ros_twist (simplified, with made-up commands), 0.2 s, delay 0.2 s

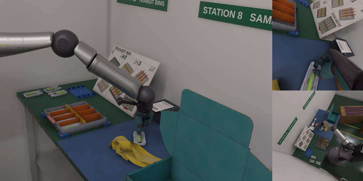R 650 -275 20, -4 -5 -100, 62 78 -7, 0, tips 15 35 124, 16 58 126, 6 43 74, -10 40 66, -22 39 60. Base. Camera -36 -1140 651, 56 74 -37, 81 -59 5

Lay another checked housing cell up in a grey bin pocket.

twist: {linear: {x: 0.000, y: 0.000, z: 0.000}, angular: {x: 0.00, y: 0.00, z: 0.00}}
gripper: {position: 0.001}
thumb: {thumb_x: 0.000, thumb_y: 0.000, thumb_z: 0.000}
index: {index_x: 0.003, index_y: -0.013, index_z: 0.000}
middle: {middle_x: 0.000, middle_y: 0.000, middle_z: 0.000}
ring: {ring_x: 0.000, ring_y: 0.000, ring_z: 0.000}
little: {little_x: 0.000, little_y: 0.000, little_z: 0.000}
cmd_vel: {linear: {x: 0.000, y: 0.000}, angular: {z: 0.00}}
